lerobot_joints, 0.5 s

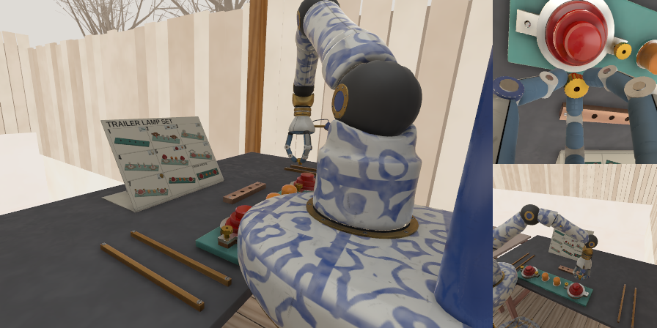R joints 50 50 -14 73 11 69 -141, 335 -447 126, -11 16 -98, 25 96 13, 19, tips 0 -17 146, 16 9 146, -16 9 146. Torso joints 583. Base. Camera 0 419 319, 53 -82 -23, -83 -55 3
{"j1.pos": 49.8, "j2.pos": 50.0, "j3.pos": -14.5, "j4.pos": 73.2, "j5.pos": 11.0, "j6.pos": 69.1, "j7.pos": -141.1, "grip.pos": 14, "thumb_x.pos": 0.0, "thumb_y.pos": -16.9, "thumb_z.pos": 146.0, "index_x.pos": 15.6, "index_y.pos": 8.9, "index_z.pos": 145.7, "middle_x.pos": -15.9, "middle_y.pos": 8.7, "middle_z.pos": 145.8, "t1.pos": 583.1, "forward.pos": 0.0, "left.pos": 0.0, "turn_left.pos": 0.0}

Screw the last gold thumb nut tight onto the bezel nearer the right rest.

{"j1.pos": 58.0, "j2.pos": 61.2, "j3.pos": -11.6, "j4.pos": 58.3, "j5.pos": 8.3, "j6.pos": 73.6, "j7.pos": -157.7, "grip.pos": 3, "thumb_x.pos": 0.0, "thumb_y.pos": -10.0, "thumb_z.pos": 142.7, "index_x.pos": 7.1, "index_y.pos": 4.1, "index_z.pos": 141.4, "middle_x.pos": -6.1, "middle_y.pos": 3.0, "middle_z.pos": 140.8, "t1.pos": 584.6, "forward.pos": 0.0, "left.pos": 0.0, "turn_left.pos": 0.0}
